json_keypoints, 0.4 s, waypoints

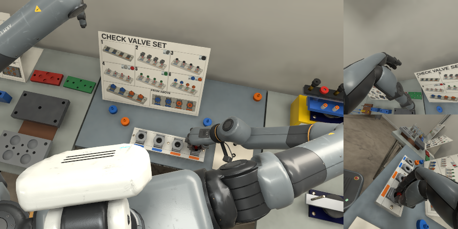R 313 -231 51, 0 0 -100, 42 91 0, 9, tips 16 34 124, 25 59 126, 6 58 125, -13 40 62. L 624 47 506, 0 0 -100, -100 0 0, 96, tips 17 13 122, 29 -106 123, 6 -107 125, -18 -107 121. Camera 24 -73 1032, 41 -9 -91, -21 -98 0
{"right": {"points": [313.4, -231.2, 170.9, 307.1, -244.0, 50.9, 319.0, -218.1, 50.9], "thumb": [16.2, 33.5, 124.4], "index": [24.6, 59.3, 126.1], "middle": [5.6, 57.8, 124.7], "ring": [-13.2, 40.1, 61.8]}, "left": {"points": [624.3, 47.1, 626.2, 566.3, 47.1, 506.2, 682.3, 47.1, 506.2], "thumb": [16.9, 12.6, 122.0], "index": [29.1, -106.0, 123.5], "middle": [5.6, -106.9, 124.6], "ring": [-18.0, -107.0, 121.0]}}

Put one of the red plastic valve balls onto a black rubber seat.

{"right": {"points": [313.2, -247.1, 190.3, 300.3, -264.4, 70.3, 325.2, -229.3, 70.3], "thumb": [16.2, 25.6, 123.4], "index": [25.7, 68.5, 125.1], "middle": [5.6, 67.7, 124.7], "ring": [-13.2, 40.0, 64.1]}, "left": {"points": [624.5, 47.3, 626.1, 566.5, 47.3, 506.1, 682.5, 47.3, 506.1]}}
